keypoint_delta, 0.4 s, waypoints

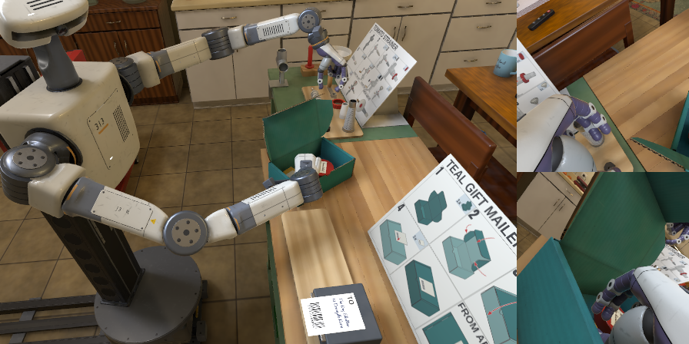R 116 719 790, 13 89 44, 5 -45 89, 16, tips 15 32 123, 24 63 125, 6 63 125, -10 40 66, -22 39 60. L 223 543 1040, -16 95 -26, -99 -14 8, 40, tips 14 -19 124, 23 -74 125, 6 -74 125, -10 -40 66, -22 -39 60. Base. Camera 763, -2 66 75, 100 4 0

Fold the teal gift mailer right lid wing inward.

R501511499498508483500493516t500482502i500500500m500500500r500500499l500500500 L492551529520482433529481457t500500500i500500500m500500500r500500500l500500499 B500500500
